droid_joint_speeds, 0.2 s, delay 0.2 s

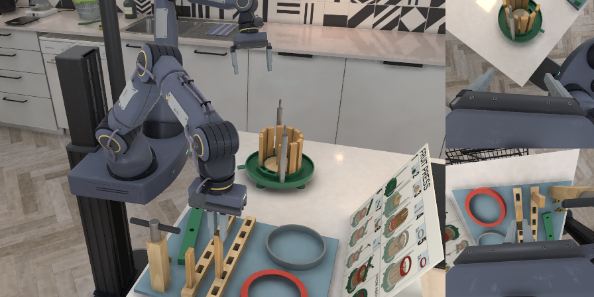R joints 7 35 -51 61 14 79 45, 453 -555 166, 0 0 -100, -100 9 0, 10. L joints -12 -3 -5 102 -1 70 -55, 392 184 275, 19 -36 -92, -88 -48 0, 110. Torso joints 577. Base. Camera 643 -1271 789, -21 85 -49, 97 24 -1

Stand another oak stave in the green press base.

[-0.79, -0.24, -0.15, 0.59, -0.26, -0.20, 0.07, 1.00, 0.00, 0.00, 0.00, 0.01, 0.00, -0.01, -0.01, 0.00, 0.005, 0.000, 0.000, 0.00]
